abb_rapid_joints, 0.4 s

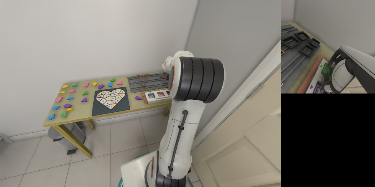R joints 29 13 106 -61 64 76, 497 -377 32, 0 0 -100, -13 -99 0, 24, tips 24 35 155, 23 99 157, 9 62 97, -14 59 87, -30 57 78. Torso joints 332. Base. Camera 18 127 603, 68 -25 -69, -34 -94 0
MoveAbsJ [29.0,12.9,106.2,-61.1,63.7,75.8], vmax, fine, tool0;
g_MoveTo 24.0;
Set_thumb [23.8,35.3,154.6];
Set_index [23.5,98.9,156.5];
Set_middle [9.0,62.3,97.3];
Set_ring [-14.1,58.6,86.5];
Set_little [-30.2,56.9,78.3];
Set_torso [331.9];
Set_base [0.0,0.0,0.0];

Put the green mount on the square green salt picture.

MoveAbsJ [29.1,13.0,106.4,-61.1,63.4,76.1], vmax, fine, tool0;
g_MoveTo 20.5;
Set_thumb [23.9,37.6,154.1];
Set_index [23.5,97.1,155.6];
Set_middle [9.0,62.4,97.3];
Set_ring [-14.6,58.3,86.8];
Set_little [-29.7,56.9,78.1];
